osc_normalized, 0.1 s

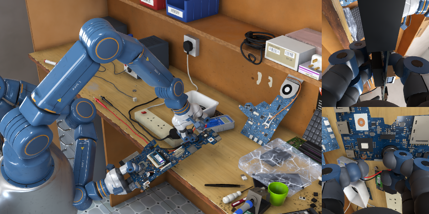R 575 -267 934, 46 -7 -88, -86 21 -47, 16, tips 0 -20 108, 15 19 109, -15 18 109. L 358 -230 832, 86 -39 32, -34 3 94, 7, tips 0 19 115, 16 -11 120, -15 -9 119. Camera -288 -1274 1800, 50 70 -50, 81 -59 -2

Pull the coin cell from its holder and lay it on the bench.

[-0.017, 0.006, -0.012, 0.006, 0.056, 0.003, 0.72, 0.000, 0.000, 0.000, 0.000, 0.000, 0.000, 0.000, 0.000, 0.000, 0.000, 0.000, 0.000, 0.000, 0.000, 0.000, 1.00, 0.000, 0.000, 0.000, 0.000, 0.000, 0.000, 0.000, 0.000, 0.000]
